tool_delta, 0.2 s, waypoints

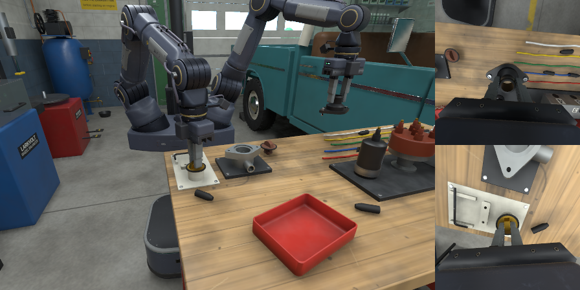R -58 293 544, 0 100 0, 59 0 -81, 12. L 380 170 736, 0 100 0, 96 0 27, 34. Base. Camera 1187, 0 41 91, 100 0 0

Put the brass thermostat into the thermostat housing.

R500500494500499500488 L500500500500500499490 B501501500
